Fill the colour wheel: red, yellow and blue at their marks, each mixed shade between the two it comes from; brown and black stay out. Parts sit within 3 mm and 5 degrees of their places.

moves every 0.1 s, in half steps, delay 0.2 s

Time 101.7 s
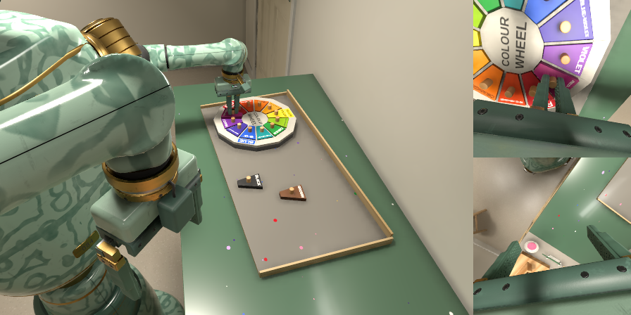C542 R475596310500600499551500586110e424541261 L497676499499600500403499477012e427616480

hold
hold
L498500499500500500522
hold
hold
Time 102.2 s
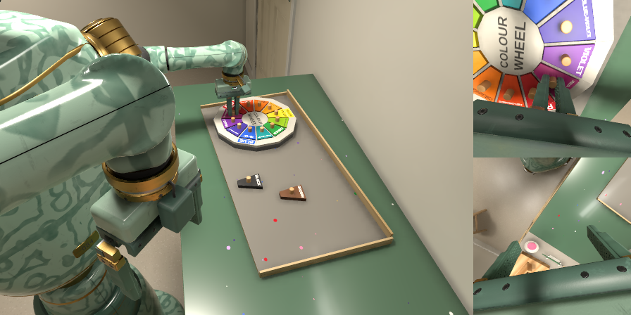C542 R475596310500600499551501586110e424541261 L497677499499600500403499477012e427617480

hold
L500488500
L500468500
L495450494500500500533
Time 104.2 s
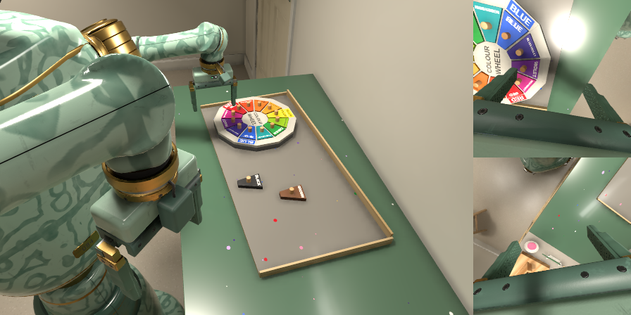C542 R475596310500600499551500586110e424541261 L482656478500600500403500477110e411611479

hold
hold
hold
hold
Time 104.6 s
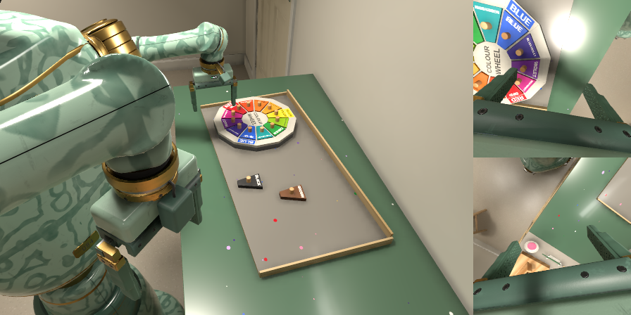C542 R475596310500600499551500586110e424541261 L482656478500600500403500477110e411611479

done
